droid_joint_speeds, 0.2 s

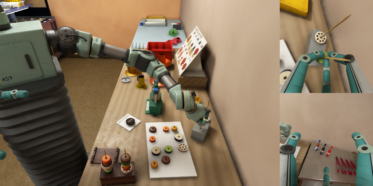R joints 47 20 -23 135 70 -83 140, 499 -9 506, 63 77 -7, 76 -63 -14, 142, tips 0 -82 147, 71 41 147, -71 41 147. L joints 43 65 -56 69 60 -92 -65, 446 724 130, 2 67 -74, 22 72 66, 12, tips 0 14 147, 12 -7 147, -12 -7 147. Torso joints 479. Base. Camera 886 129 764, -73 38 -57, 48 88 -2

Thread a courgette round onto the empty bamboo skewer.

[0.00, 0.00, 0.00, 0.00, 0.00, 0.00, 0.00, 0.00, 0.000, 0.000, 0.000, 0.000, 0.000, 0.000, 0.000, 0.000, 0.000, -0.03, -0.04, -0.01, -0.07, -0.05, 0.09, -0.02, 0.77, 0.000, 0.000, 0.000, -0.006, -0.002, -0.001, 0.002, -0.004, -0.005, 0.000, 0.000, 0.000, 0.00]
